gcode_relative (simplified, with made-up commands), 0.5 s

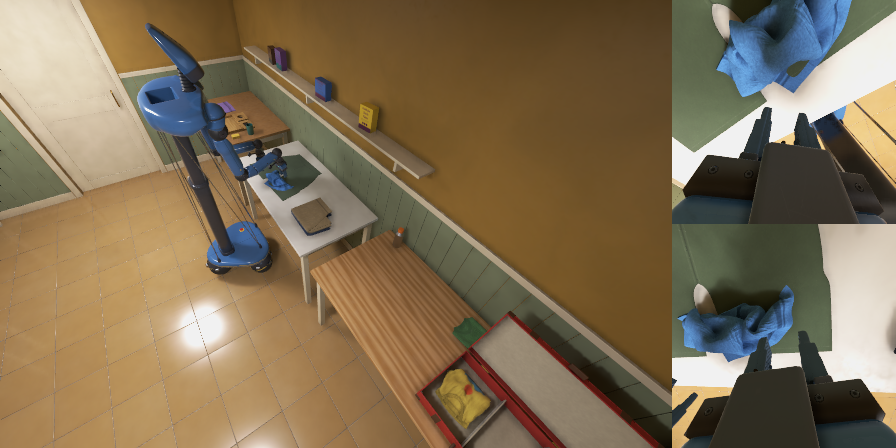R 494 -127 966, 16 5 -99, 16 -99 -3, 38. L 394 61 948, 0 -6 -100, -68 -73 4, 32. Base. Camera -219 -1866 2364, 40 55 -73, 83 -56 3

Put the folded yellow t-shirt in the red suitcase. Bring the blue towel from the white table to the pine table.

T1 G91 G1 X38.6 Y-4.6 Z-51.5 A-2.3 B-1.7 C0.2 S37.7
T2 G91 G1 X-3.7 Y-17.7 Z-61.8 A2.1 B-0.1 C-16.3 S32.3
